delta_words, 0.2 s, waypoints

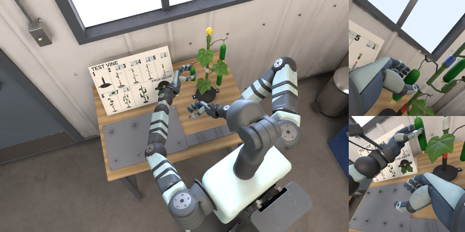R -7 1192 630, -90 37 -23, -9 35 93, 44, tips 12 11 104, 18 67 105, 4 67 105, -10 68 102. L 7 1119 821, 93 4 36, 36 4 -93, 40, tips 13 -13 104, 17 -65 105, 3 -66 106, -11 -67 103. Base. Camera 2091, -6 89 46, 100 7 0

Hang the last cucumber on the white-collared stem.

R tipaway 0 open 1t500499500i500500500m500500500r500500500 L left 5 near 2 open 1t500501500i500500500m500500500r500500500 B500500500
